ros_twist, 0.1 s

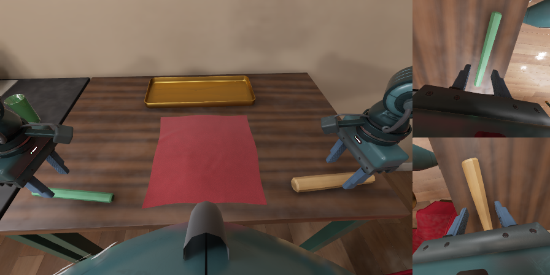R 348 -302 58, -1 0 -100, 99 11 -1, 59. L 322 325 60, -1 1 -100, -100 8 1, 46. Base. Head 0 48. Camera 108 0 435, 67 0 -74, 0 -100 0

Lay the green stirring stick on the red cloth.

right_twist: {linear: {x: 0.000, y: -0.006, z: -0.025}, angular: {x: 0.00, y: 0.00, z: 0.00}}
right_gripper: {position: 0.059}
left_twist: {linear: {x: -0.010, y: 0.000, z: -0.030}, angular: {x: 0.00, y: 0.00, z: 0.00}}
left_gripper: {position: 0.046}
cmd_vel: {linear: {x: 0.000, y: 0.000}, angular: {z: 0.00}}
head: {pan: 0.00, tilt: 0.00}
